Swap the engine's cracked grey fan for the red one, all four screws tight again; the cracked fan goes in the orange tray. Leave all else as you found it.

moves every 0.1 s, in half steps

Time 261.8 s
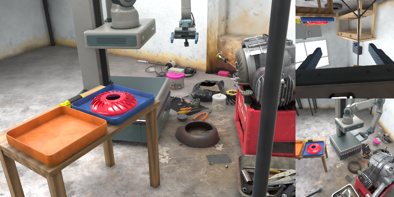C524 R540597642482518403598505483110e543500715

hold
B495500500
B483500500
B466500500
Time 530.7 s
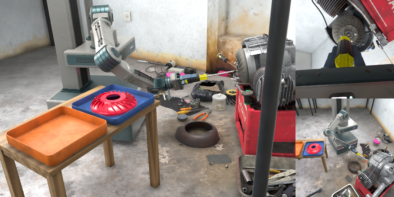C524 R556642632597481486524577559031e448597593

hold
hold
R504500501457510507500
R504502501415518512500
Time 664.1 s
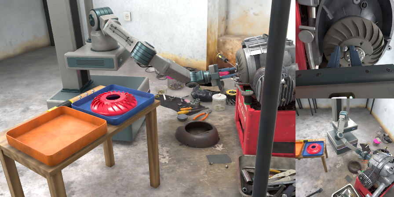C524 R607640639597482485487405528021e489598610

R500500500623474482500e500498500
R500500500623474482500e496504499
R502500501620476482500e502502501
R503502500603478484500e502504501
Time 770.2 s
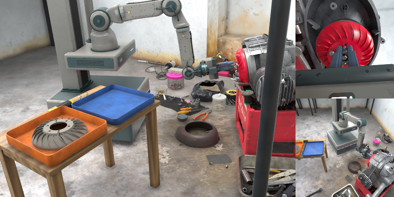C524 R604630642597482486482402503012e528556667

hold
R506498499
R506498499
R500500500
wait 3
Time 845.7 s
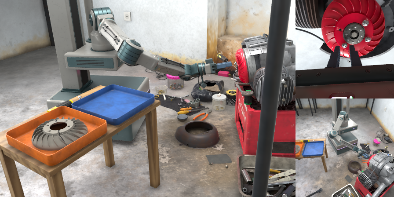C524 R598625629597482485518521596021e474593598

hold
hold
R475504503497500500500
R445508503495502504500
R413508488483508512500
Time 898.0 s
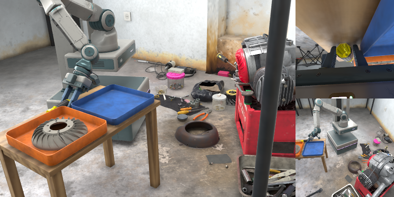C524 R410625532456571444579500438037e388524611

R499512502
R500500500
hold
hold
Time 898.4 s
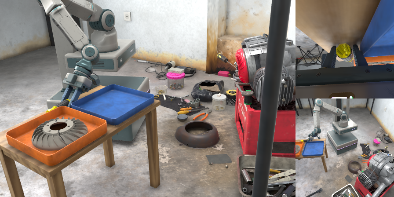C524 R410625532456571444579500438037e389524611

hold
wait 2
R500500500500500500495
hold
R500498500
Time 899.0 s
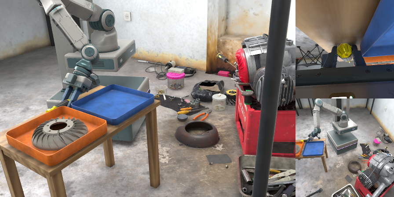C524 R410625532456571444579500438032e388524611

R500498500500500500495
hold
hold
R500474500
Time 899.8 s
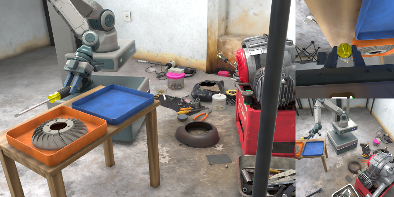C524 R415610536462570439584499446031e390513618

R594472575490428497500e464460569
R610492583491412495500
R614496581495406496500
R619494575497404500500
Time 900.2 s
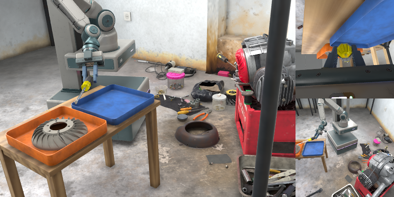C524 R436608552506566425600495503031e382507631

R625492574500404503500
R630492573505408504500
R632494572508410506500
R633498570512416507500
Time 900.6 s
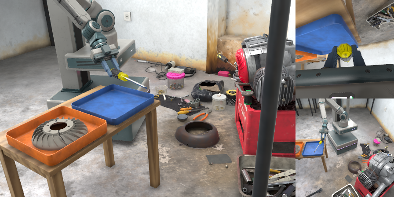C524 R462606566546570445579497561031e381505635

R630502571515422509500
R629508572519432508500
R625514574521440506500
R617524578520448503500
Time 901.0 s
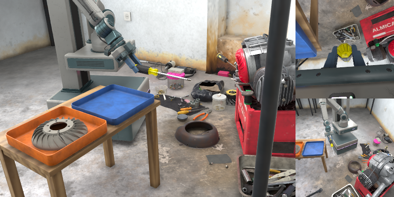C524 R487609581560577479544490589031e399499627

R609534582519456502500
R598546586520464498500
R591554588516472495500
R578564591510480490500
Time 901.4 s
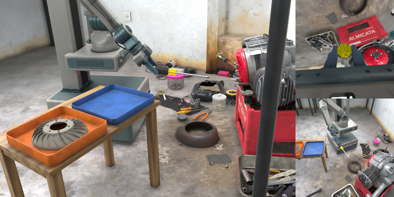C524 R507619598563578503521478595031e413505614

R569570594505484486500
R559576594502488484500
R554578593496492482500e495652415
R548580591490496480500e498674425
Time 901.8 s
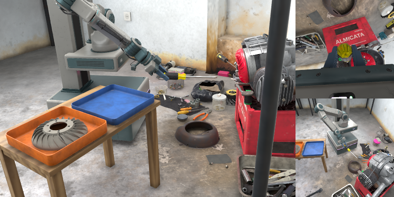C524 R517633615569572509513476596031e414529597

R547580590486498479500
R550578589482498478500
R557574587479500478500
R566564574475506483500
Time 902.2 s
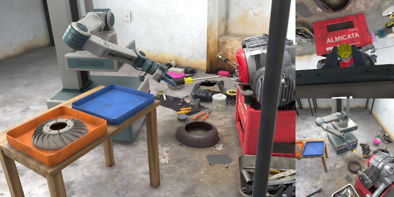C524 R529651635579561500509488599031e419568587

R573552559474512488500
R576528536481510492500
R575510515488506496500
R565494498
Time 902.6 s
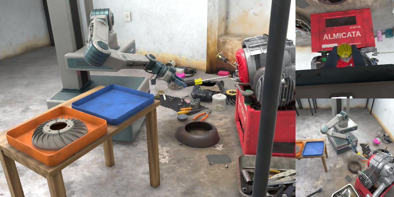C524 R544656642581557489514500599031e438589588

R549492495
R528492494
hold
hold
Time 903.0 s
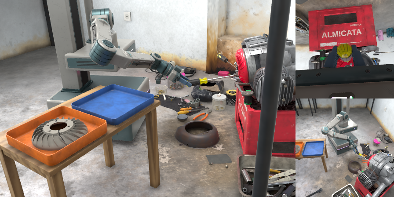C524 R549655641581557488514500599031e445588589

hold
R500498500498500499500
R502496501
R503496500500502497500
R507496498
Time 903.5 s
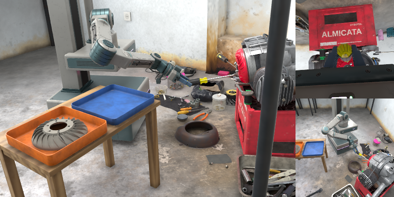C524 R549655641582557488514500599031e445588589

R510496497
R511496499
R508496499
R508498499
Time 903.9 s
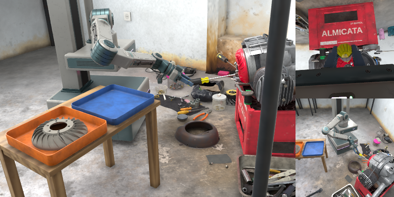C524 R551654641582556487515500599031e446588589

R508498499
R500500500
hold
hold
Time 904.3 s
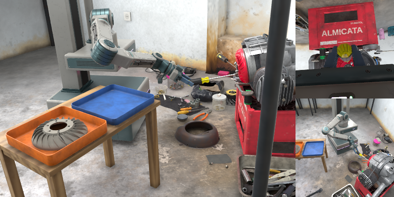C524 R551654641582556487515500599031e446588589

hold
hold
hold
R500498500498498486507
R503496500496498472500
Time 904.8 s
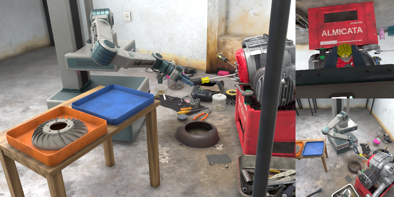C524 R551654641583554488515500599031e445590589

R503494500494498462500e448572515
R503492500494500462500e461558518
R501492498494500462500e469550517
R501494498495500461500e475550519
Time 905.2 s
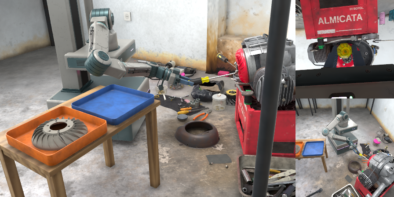C524 R552653641594532487514500599031e436602592

R501496498495500461500e484546518
R502494501494500462500e494540518
R502494501494500462500e505534516
R502494501493500459500e517530513
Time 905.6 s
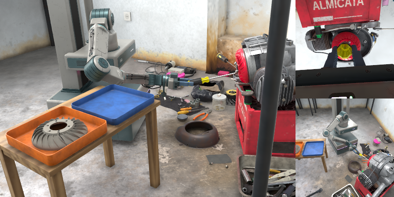C524 R552652641599506486514500599031e435610595

R501494498493500459500e529524512
R502494501494500462500e535520510
R502494501497500475500
R502496501
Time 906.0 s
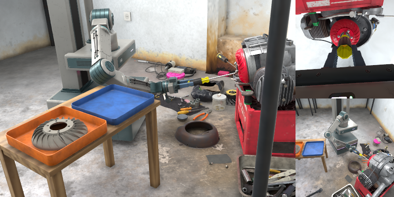C524 R552652641598483486514500599031e441614597

hold
hold
hold
R501492498e509488495
R500488500e517480491
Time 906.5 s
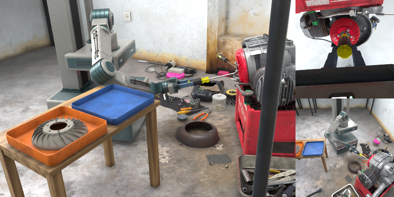C524 R552651641597482486514500599031e441613597

R500486500e520476490
R500490500e518482493
Re514488495
R501498498493502499500e516488495
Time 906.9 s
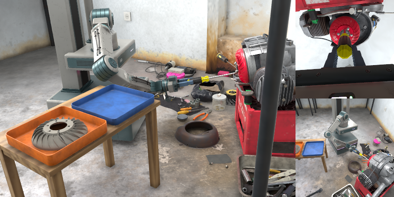C524 R551649641597482486514500599031e444609596

R499500492459508504500e543466490
R495502484419516510500
R493502479395520515500
R490502480391522514500
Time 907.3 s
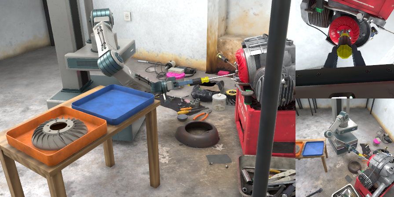C524 R551650638597482486521545587031e452602594

R495502486391520514500
R499502494391520514500
R500500500389522515500e549468502
R500500500391522514500
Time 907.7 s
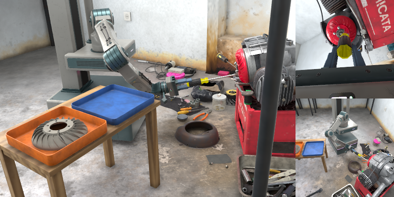C524 R550650636597481486522594528031e459596594

R502500501392522515500
R501500498392522515500
R500498500389520515500e534478506
R500500500398518514500
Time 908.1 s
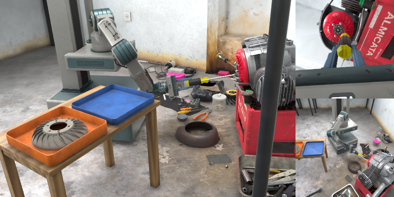C524 R550650636597482486510588453031e468591595

R503498500433514508500
R507498501472506504500
R514496498
R522494497
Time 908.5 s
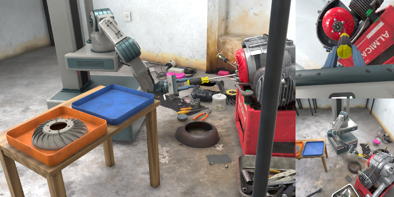C524 R551650636597482486503570428031e472589596

R529492495
R535490494
R538490494
R541490493
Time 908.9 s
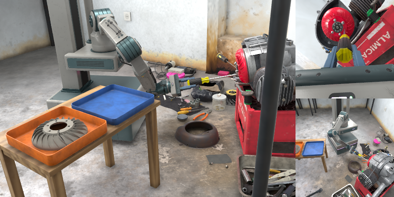C524 R554649636597482486503570428031e473589597

R535492494500500500500
R529492495
R526492495
hold
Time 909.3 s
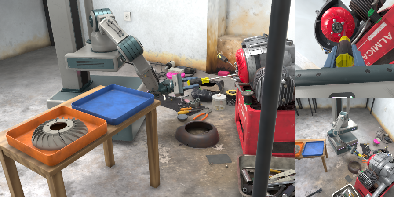C524 R558649635597482486503570428031e475588597

hold
hold
R504498501502500501490
R496500502
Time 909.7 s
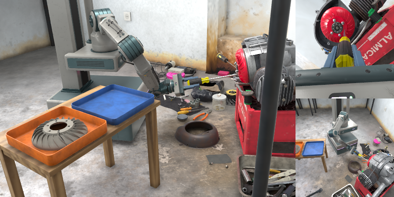C524 R558648635597482486503570428031e475588597

R485502503
R475504503
R469506504
R469506504
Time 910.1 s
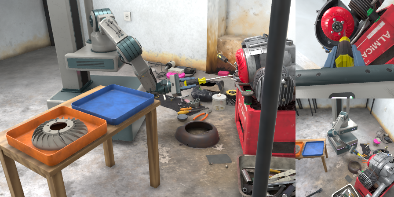C524 R553650636597482486503570429031e473588597

R478504503
R489500501
R496500502498500499500
hold
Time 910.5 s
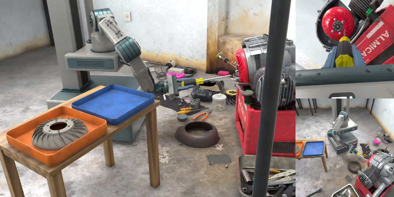C524 R551650636597482486503570429031e472589596

R500500500
hold
hold
R501498506452508506500
R503498512406518513500
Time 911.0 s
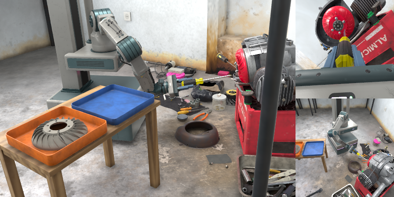C524 R551650637597482487499554416031e473589597

R506498522381522516500
R506498528378524517500
R508496532377524516500
R507496531377524516500e568484543
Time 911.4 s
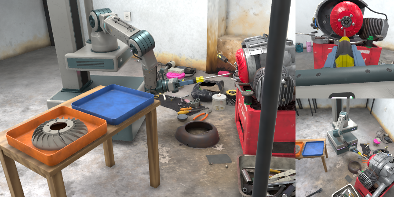C524 R552649642597482486482472406031e488584604

R504496521378522517500e519500515
R501494511385522514500e469516481
R500496503424514510500e454522472
R503498502e466516481
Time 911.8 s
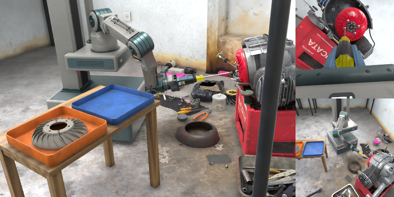C524 R553649645597482486477420445031e487586604

R503498500494500501500e485506491
hold
hold
hold
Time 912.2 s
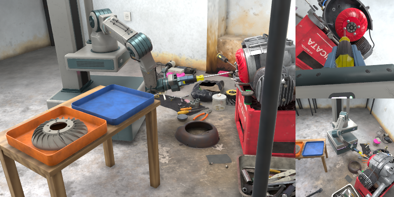C524 R553649644597482487478419445031e485587602

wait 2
R506500499
R510500500
R511498499
R511498499
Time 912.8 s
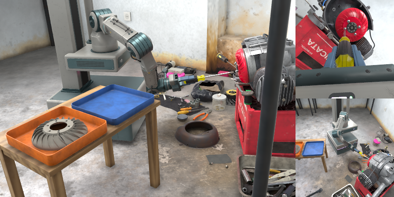C524 R554649644597482487478419445031e485587603

R510496497
R508498499
R507498498
R508498499
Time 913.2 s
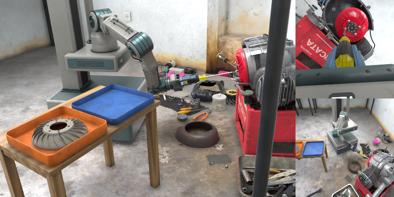C524 R556648644597482487478419445031e486586603

R508496499
R500500500
hold
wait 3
R500498500
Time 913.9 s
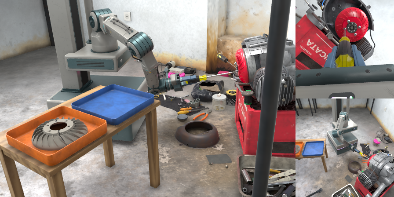C524 R556649644597482486477419445031e486586603

R500498500497502500500
R499498502464508505500
R499498504425516508500e520494513
R502498504430514509500e509500507
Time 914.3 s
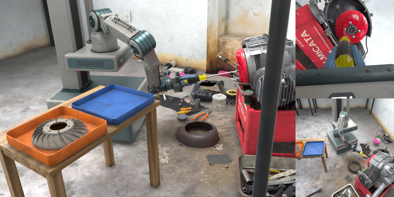C524 R556648644597481486478406475031e489585605

R503500500466508504500
hold
R502496497500500500500
hold
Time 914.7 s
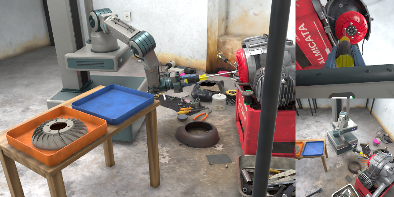C524 R556648644597482486479404483031e489585605

R502494497
R502494497
R501494496
R501494496
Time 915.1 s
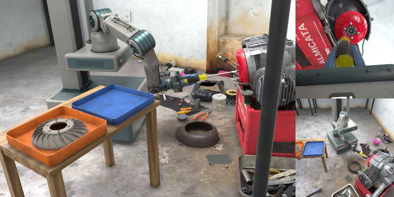C524 R556647644597482486480404483031e488584604

hold
R501496498
hold
R504498498
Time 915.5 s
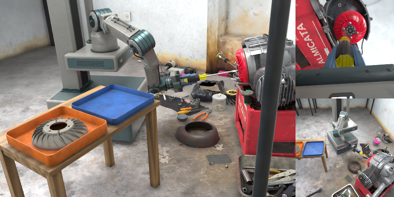C524 R556647643597481486479404482031e488584604

R507502501
R508504503
hold
hold
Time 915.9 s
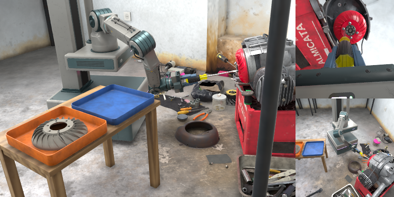C524 R557647644597480485478404483031e489585605

hold
R496500502
R490500503
R490502503
hold
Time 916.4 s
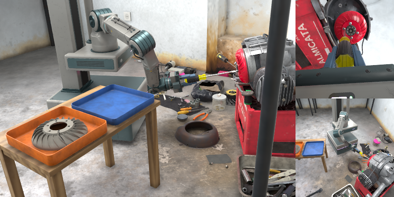C524 R556648644597481486479404482031e488585604

R500498500
R503498500
hold
R506498499
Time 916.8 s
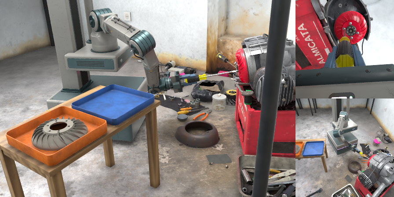C524 R556648644597481486479404482031e489585605

R504500501
hold
R503502502
R503502502
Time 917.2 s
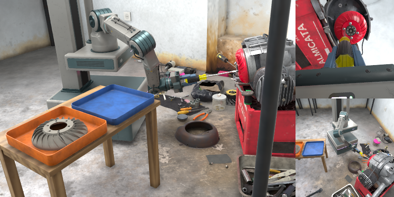C524 R556648644597481485478404482031e489585605

R505504504
R505504504
R505504504
hold
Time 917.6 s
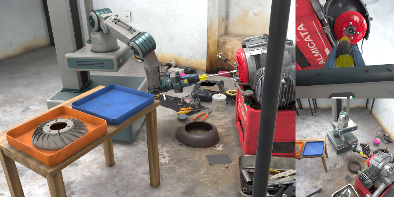C524 R557648645597480485477404482031e489587605

R506500499
R508494496
hold
hold
